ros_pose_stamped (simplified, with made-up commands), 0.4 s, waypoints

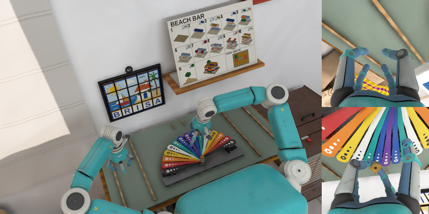R 462 -52 111, 30 5 -95, 74 62 27, 18, tips 0 -16 123, 76 0 122, 0 15 123, -76 0 122. L 449 336 85, 0 0 -100, -3 -100 0, 45, tips 0 29 123, 30 0 123, 0 -29 123, -29 0 123. Base. Camera -361 352 1061, 73 -21 -64, -36 -93 -11
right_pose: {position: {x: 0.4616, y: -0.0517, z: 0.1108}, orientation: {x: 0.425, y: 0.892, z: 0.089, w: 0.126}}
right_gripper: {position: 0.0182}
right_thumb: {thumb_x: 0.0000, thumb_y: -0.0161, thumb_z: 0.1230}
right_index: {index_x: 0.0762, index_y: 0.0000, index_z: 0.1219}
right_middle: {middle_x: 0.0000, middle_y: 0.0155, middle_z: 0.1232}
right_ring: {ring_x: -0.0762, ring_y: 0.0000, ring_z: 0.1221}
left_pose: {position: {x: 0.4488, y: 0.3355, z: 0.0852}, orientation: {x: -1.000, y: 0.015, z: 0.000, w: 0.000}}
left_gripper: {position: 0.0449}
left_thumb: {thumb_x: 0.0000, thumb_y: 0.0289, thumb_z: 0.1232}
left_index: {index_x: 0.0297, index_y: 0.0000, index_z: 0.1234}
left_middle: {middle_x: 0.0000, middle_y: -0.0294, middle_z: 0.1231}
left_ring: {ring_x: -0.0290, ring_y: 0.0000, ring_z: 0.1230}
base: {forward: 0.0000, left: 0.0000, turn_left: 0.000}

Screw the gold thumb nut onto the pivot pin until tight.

right_pose: {position: {x: 0.3876, y: -0.0237, z: 0.1146}, orientation: {x: 0.244, y: 0.968, z: 0.040, w: 0.038}}
right_gripper: {position: 0.0031}
right_thumb: {thumb_x: 0.0000, thumb_y: -0.0068, thumb_z: 0.1184}
right_index: {index_x: 0.0767, index_y: 0.0000, index_z: 0.1215}
right_middle: {middle_x: 0.0000, middle_y: 0.0023, middle_z: 0.1170}
right_ring: {ring_x: -0.0760, ring_y: 0.0000, ring_z: 0.1221}
left_pose: {position: {x: 0.4490, y: 0.3356, z: 0.0849}, orientation: {x: -1.000, y: 0.015, z: 0.000, w: 0.000}}
left_gripper: {position: 0.0451}
left_thumb: {thumb_x: 0.0000, thumb_y: 0.0290, thumb_z: 0.1232}
left_index: {index_x: 0.0296, index_y: 0.0000, index_z: 0.1234}
left_middle: {middle_x: 0.0000, middle_y: -0.0286, middle_z: 0.1232}
left_ring: {ring_x: -0.0289, ring_y: 0.0000, ring_z: 0.1230}
